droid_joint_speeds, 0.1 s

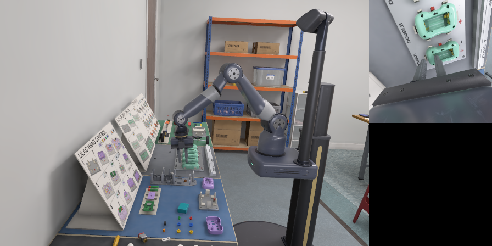R joints -12 51 76 2 59 101, 537 107 34, -12 0 -99, -99 0 12, 23. Torso joints 469. Base. Camera 542 1524 582, 0 -97 -24, -100 -1 4

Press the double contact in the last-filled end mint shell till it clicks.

[0.01, 0.02, 0.01, 0.00, -0.04, -0.01, 0.79, 0.000, 0.000, 0.000, 0.00]
